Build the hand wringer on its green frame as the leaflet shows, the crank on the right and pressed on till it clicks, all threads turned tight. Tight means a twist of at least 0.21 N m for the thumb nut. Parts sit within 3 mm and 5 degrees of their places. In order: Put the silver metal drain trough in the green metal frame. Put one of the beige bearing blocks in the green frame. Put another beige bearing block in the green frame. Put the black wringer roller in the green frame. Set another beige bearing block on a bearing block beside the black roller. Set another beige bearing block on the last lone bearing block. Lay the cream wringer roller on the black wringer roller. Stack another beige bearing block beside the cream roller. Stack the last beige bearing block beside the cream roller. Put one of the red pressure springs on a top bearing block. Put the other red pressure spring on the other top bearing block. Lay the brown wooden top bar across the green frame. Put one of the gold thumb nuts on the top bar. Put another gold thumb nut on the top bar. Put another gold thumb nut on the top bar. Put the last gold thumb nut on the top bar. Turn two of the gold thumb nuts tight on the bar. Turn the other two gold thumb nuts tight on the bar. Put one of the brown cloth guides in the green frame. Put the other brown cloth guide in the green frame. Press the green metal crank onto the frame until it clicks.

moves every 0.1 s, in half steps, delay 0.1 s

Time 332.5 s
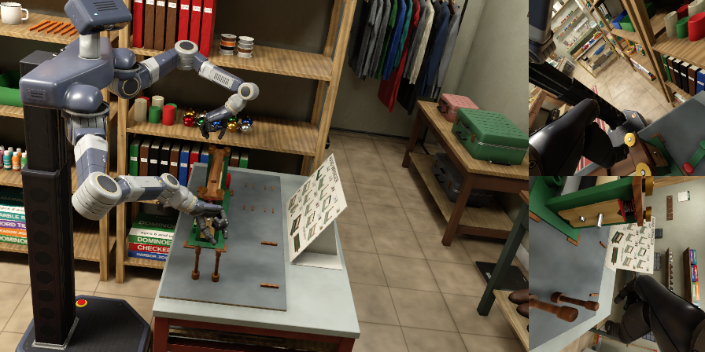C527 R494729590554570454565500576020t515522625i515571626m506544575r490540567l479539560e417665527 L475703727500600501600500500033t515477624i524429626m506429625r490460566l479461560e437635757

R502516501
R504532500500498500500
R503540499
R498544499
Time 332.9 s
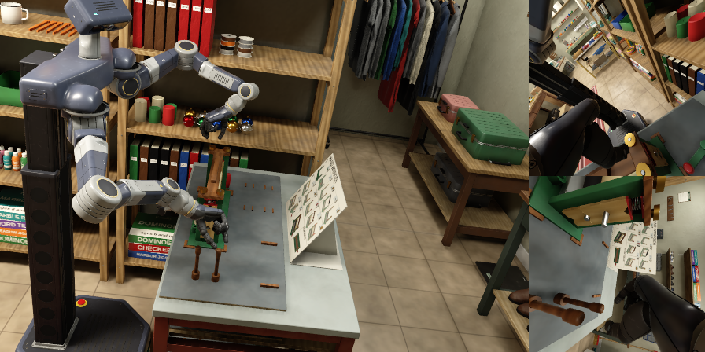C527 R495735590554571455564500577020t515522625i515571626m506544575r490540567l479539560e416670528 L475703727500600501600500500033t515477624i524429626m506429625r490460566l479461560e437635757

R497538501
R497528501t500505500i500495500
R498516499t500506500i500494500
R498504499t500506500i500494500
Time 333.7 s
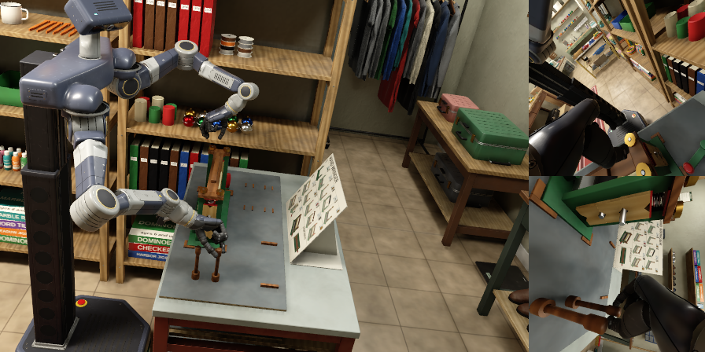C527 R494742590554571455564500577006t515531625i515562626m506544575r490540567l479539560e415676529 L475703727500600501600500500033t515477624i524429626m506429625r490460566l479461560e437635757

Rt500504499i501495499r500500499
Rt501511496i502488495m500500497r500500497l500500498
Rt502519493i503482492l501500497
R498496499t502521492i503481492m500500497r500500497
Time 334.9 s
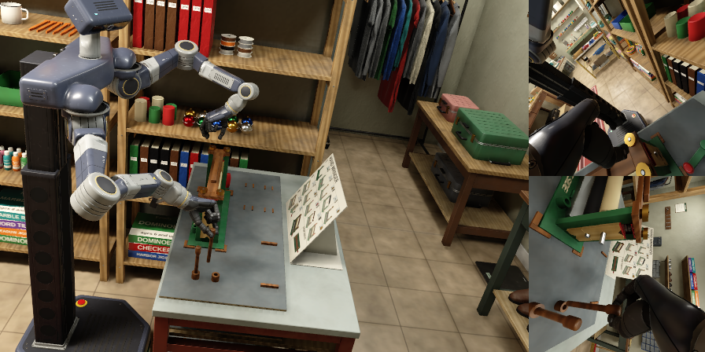C527 R482728601560571462554500584002t515534624i517559625m506544565r490541558l479541553e415667527 L475703727500600501600500500033t515477624i524429626m506429625r490460566l479461560e437635757

R411496574500474500500m500500497r499501499e508522511
R413496579500472500500e519526516
R429496592500470500500e542534528
R449496602500468500500m500501499r500501499l500501499e566536542
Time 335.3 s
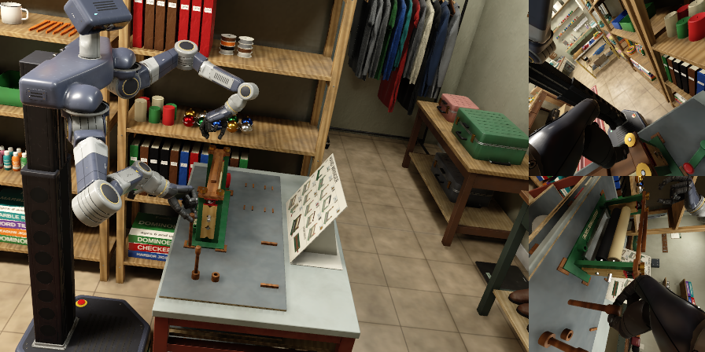C527 R466727618566570474537499593002t515534624i516559625m506544563r490542557l478541552e419673531 L475703727500600501600500500033t515477624i524429626m506429625r490460566l479461560e438635757

R479496608500464500500e584524556
R506496608500464500500e589506563
R519496597500468500500
R521496582500472500500
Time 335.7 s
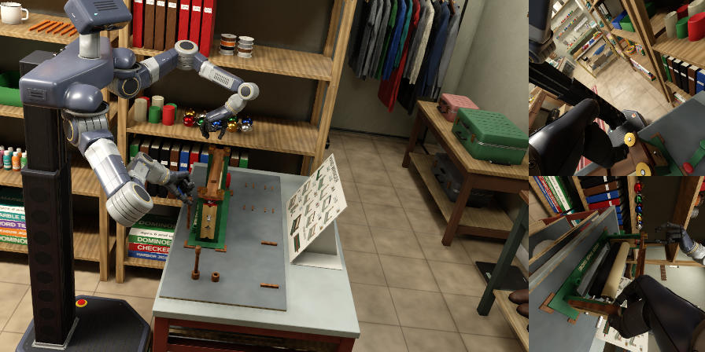C527 R466726642571570491512500599003t515534624i516559625m506545562r490542556l478542551e438676544 L475703727500600501600500500033t515477624i524429626m506429625r490460566l479461560e438635757

R517504560502478501500
R511514537502486501500
R505524516
R500526504
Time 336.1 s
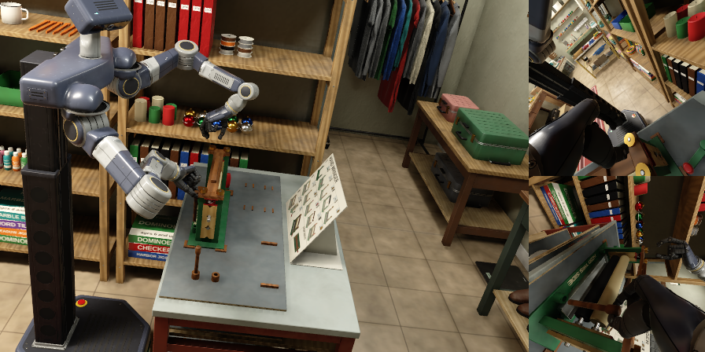C527 R469730652571571500501500600003t515534624i516559625m506545562r490542556l478542551e444676551 L475703727500600500600500500033t515477624i524429626m506429625r490460566l479461560e437635757

R498516499
R499506497500498500500
hold
hold
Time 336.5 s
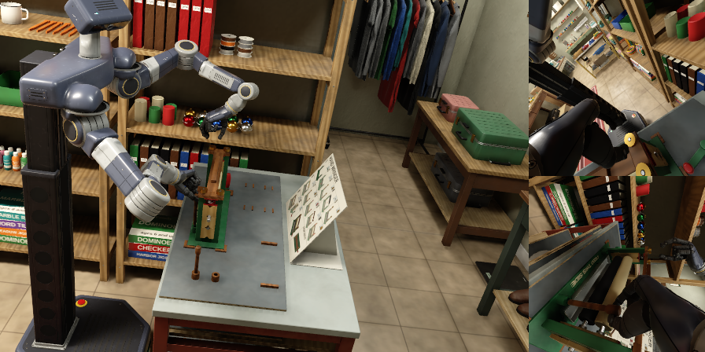C527 R469732652571571500500500600003t515534624i516559625m506545562r490542556l478542551e443678550 L475703727500600500600500500033t515477624i524429626m506429625r490460566l479461560e437635757

hold
hold
hold
R498498499
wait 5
R499500497501500498500
R497500496503500499500
R497502496504502500500
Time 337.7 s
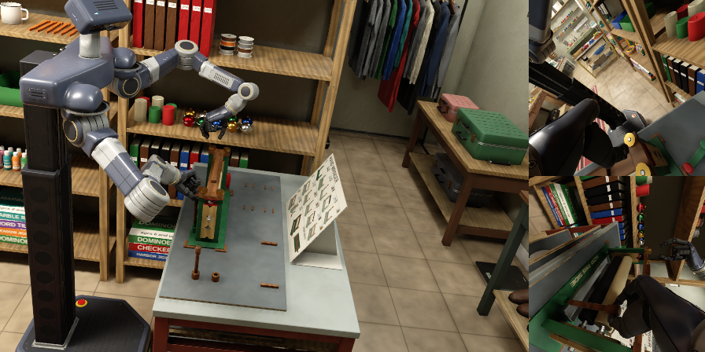C527 R469732652571571501500499600003t515534624i516559625m506545562r490542556l478542551e442678550 L475703727500600500600500500033t515477624i524429626m506429625r490460566l479461560e437635757

R497502496505502498500
R497502496505500498500
R497502496
R499504497503500499500
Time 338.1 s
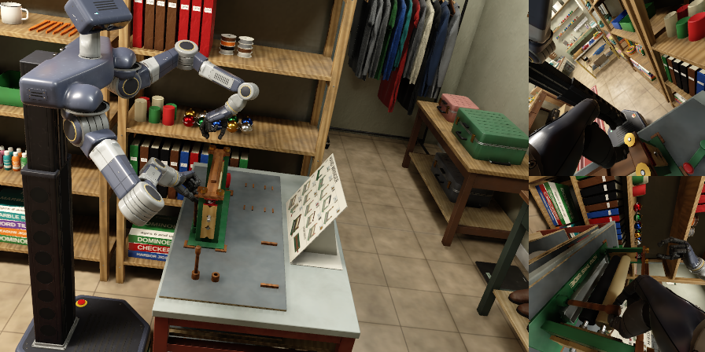C527 R469733651571570503500496600003t515534624i516559625m506545562r490542556l478542551e439680548 L475703727500600500600500500033t515477624i524429626m506429625r490460566l479461560e437635757

R499504497504500497500
R497506496
R499508497
R498510499
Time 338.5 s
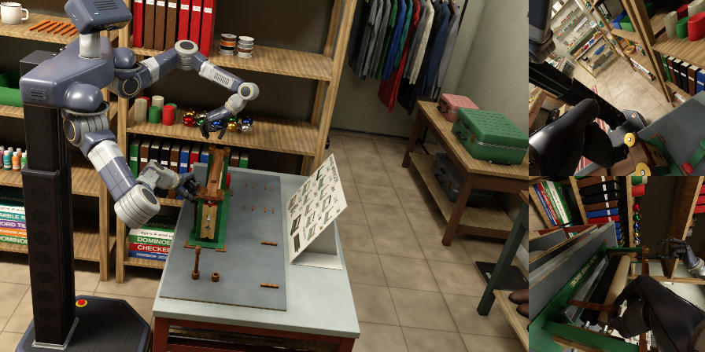C527 R469734651572569504500494600003t515534624i516559625m506545562r490542556l478542551e437682547 L475703727500600500600500500033t515477624i524429626m506429625r490460566l479461560e438635757

R498510499
R498510499
R498510499
R498510499
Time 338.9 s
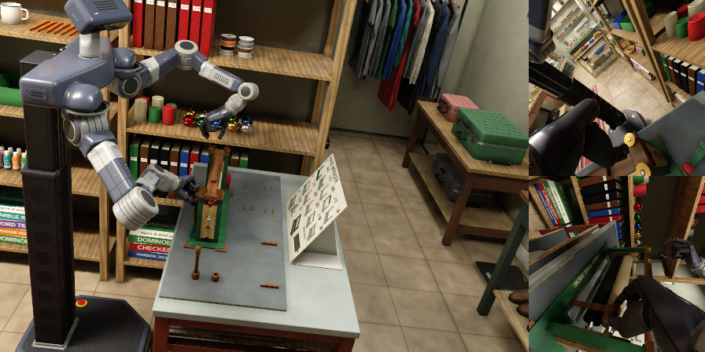C527 R469737651572569504500494600003t515534624i516559625m506545562r490542556l478542551e436684547 L475703727500600500600500500033t515477624i524429626m506429625r490460566l479461560e438635757

R498510499
R498510499
R498510499
R498508499
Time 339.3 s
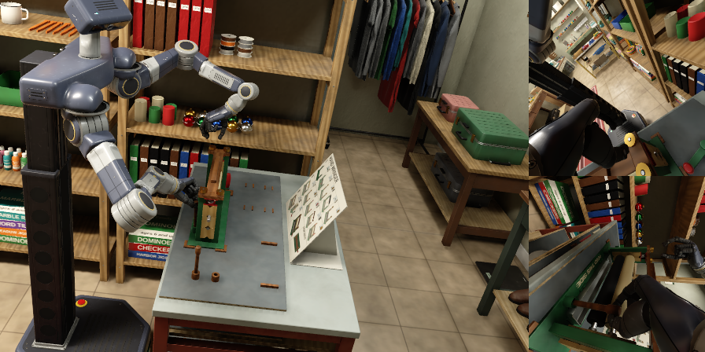C527 R469739651572569504500494600003t515534624i516559625m506545562r490542556l478542551e435686547 L475703727500600500600500500033t515477624i524429626m506429625r490460566l479461560e438635757

hold
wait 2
Rt502509497i502490497
Rt501500500i500499500
Rt500499500i500502500
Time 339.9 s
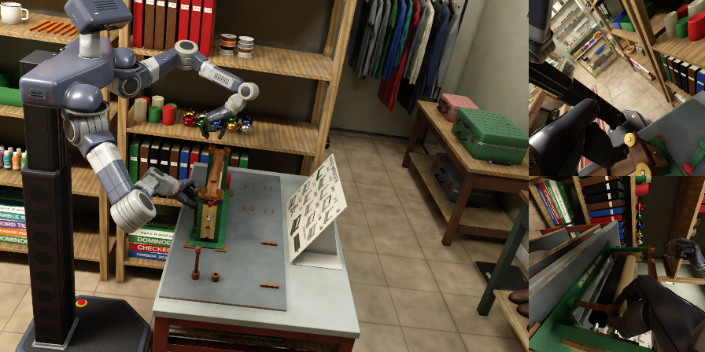C527 R469740651572569504500494600004t516533624i516559625m506545562r490542556l478542551e435686547 L475703727500600500600500500033t515477624i524429626m506429625r490460566l479461560e438635757

Rt499498500i499503500
Rt499497500i499503500
Rt500492500i500508500m500500502r500499502l500499501
Ri500508500m500497504r500497503l501497503
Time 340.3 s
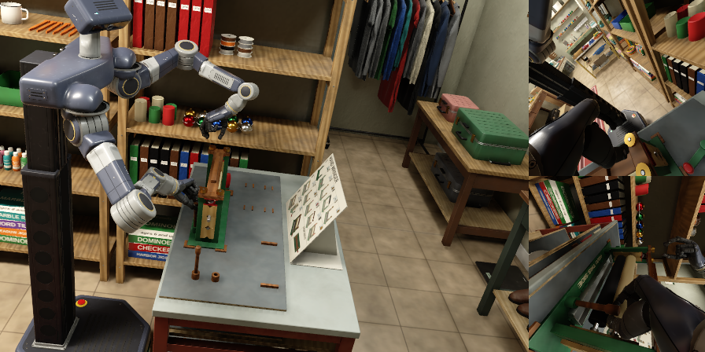C527 R469740651572569504500494600009t515530624i515563626m506545562r490542556l478542551e435686547 L475703727500600500600500500033t515477624i524429626m506429625r490460566l479461560e438635757

Rm500500506r500499506l500499504
Rt500498500m500498508r500499504l500499503
Rm500500506r500500503l501499505
Rm500500505r500500502
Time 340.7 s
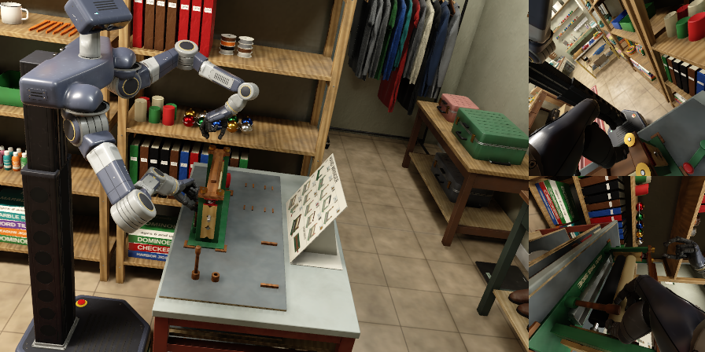C527 R469740651572569504500494600018t515524624i515570626m506543570r490540561l478540555e435686547 L475703727500600500600500500033t515477624i524429626m506429625r490460566l479461560e438635757

Rm500500502r500500502l501500504
Rm500500502r500500502l500500502
Rr500500502
Rm500501501r500500502
